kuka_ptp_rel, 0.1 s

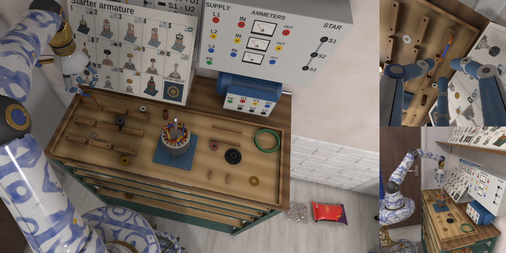R joints -46 39 -31 72 19 75 21, 539 257 156, -1 0 -100, 100 -8 -1, 29, tips 0 -23 146, 19 11 147, -19 11 146. Torso joints 507. Base. Camera 120 -158 797, 48 7 -87, 22 -97 4

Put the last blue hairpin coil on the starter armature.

PTP_REL {A1 0.09, A2 0.57, A3 0.39, A4 -0.30, A5 0.02, A6 -0.28, A7 -0.71}
